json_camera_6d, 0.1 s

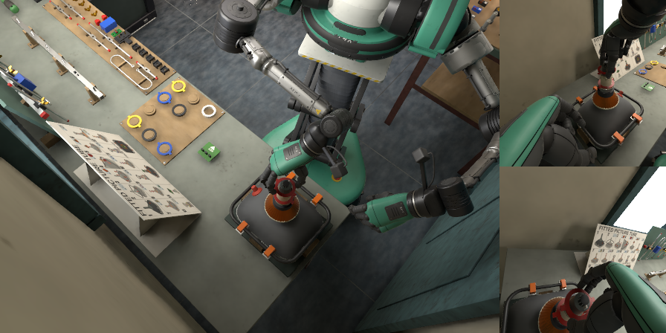R 87 48 945, 3 58 82, -99 13 -5, 47, tips 15 14 125, 23 76 126, 6 77 125, -9 40 64, -21 39 58. L 275 91 944, -20 0 98, 89 -41 19, 21, tips 15 -21 125, 15 -72 125, 6 -43 74, -10 -40 66, -21 -39 60. Base. Camera 1152, 0 -44 -90
{"right": {"position": [0.087, 0.048, 0.945], "rotation": [0.139, 0.806, -0.575, -0.990, 0.133, -0.053], "gripper": 0.047, "thumb": [0.015, 0.014, 0.125], "index": [0.023, 0.076, 0.126], "middle": [0.006, 0.077, 0.125], "ring": [-0.009, 0.040, 0.064], "little": [-0.021, 0.039, 0.058]}, "left": {"position": [0.275, 0.091, 0.944], "rotation": [-0.400, -0.913, -0.079, 0.894, -0.407, 0.188], "gripper": 0.021, "thumb": [0.015, -0.021, 0.125], "index": [0.015, -0.072, 0.125], "middle": [0.006, -0.043, 0.074], "ring": [-0.010, -0.040, 0.066], "little": [-0.021, -0.039, 0.060]}, "base": [0.000, 0.000, 0.000]}

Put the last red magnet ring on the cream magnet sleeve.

{"right": {"position": [0.087, 0.053, 0.955], "rotation": [0.138, 0.803, -0.579, -0.990, 0.133, -0.051], "gripper": 0.043, "thumb": [0.015, 0.016, 0.125], "index": [0.023, 0.075, 0.126], "middle": [0.006, 0.076, 0.125], "ring": [-0.010, 0.040, 0.064], "little": [-0.022, 0.039, 0.058]}, "left": {"position": [0.275, 0.091, 0.943], "rotation": [-0.400, -0.913, -0.079, 0.894, -0.407, 0.188], "gripper": 0.021, "thumb": [0.015, -0.021, 0.125], "index": [0.015, -0.072, 0.125], "middle": [0.006, -0.043, 0.074], "ring": [-0.010, -0.040, 0.066], "little": [-0.021, -0.039, 0.059]}, "base": [0.000, 0.000, 0.000]}
